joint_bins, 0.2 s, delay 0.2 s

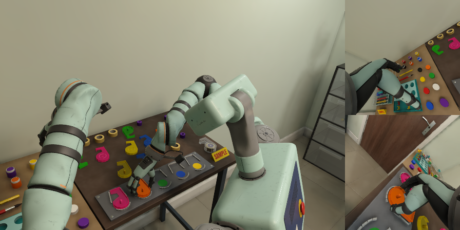R joints 124 58 -90 127 92 -51 52, 455 14 26, 0 0 -100, 41 91 0, 44, tips 13 11 104, 18 68 105, 3 67 105. L joints 123 75 -56 102 126 -121 96, 576 204 254, 0 0 -100, -100 0 0, 81, tips 13 10 103, 18 -89 104, 3 -90 105. Torso joints 76. Base. Camera 88 579 689, 38 -78 -49, -88 -47 6

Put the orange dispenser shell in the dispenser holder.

127 127 128 128 126 128 129 147 128 120 129 128 133 128 128 131 128 128 128 128 128 128 128 128 255 128 128 128 128 128 128 128 128 128 128 128 128 128
